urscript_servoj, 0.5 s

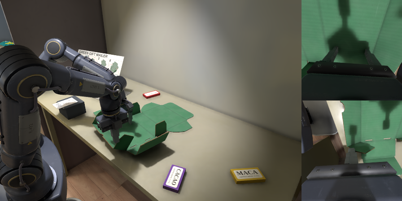R joints 7 13 22 116 -29 59 -61, 377 -187 86, 3 0 -100, 100 3 3, 0. L joints -20 51 14 83 -32 62 -40, 488 -16 15, 0 0 -100, -100 -2 0, 86. Torso joints 404. Base. Camera 129 -807 599, 50 73 -46, 82 -57 -2
servoj([0.1299, 0.2271, 0.3885, 2.0172, -0.5121, 1.0368, -1.0584]) # right
rq_move(255) # right
servoj([-0.3474, 0.8891, 0.2360, 1.4466, -0.5577, 1.0756, -0.7005]) # left
rq_move(55) # left
set_torso([0.404])
set_base([0.000, 0.000, 0.0000])

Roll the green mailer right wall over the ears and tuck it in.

servoj([0.1348, 0.4649, 0.4087, 1.6866, -0.5088, 1.2918, -1.1067]) # right
rq_move(254) # right
servoj([-0.3440, 0.9112, 0.2261, 1.4619, -0.5682, 1.0392, -0.6909]) # left
set_torso([0.403])
set_base([0.000, 0.000, 0.0001])
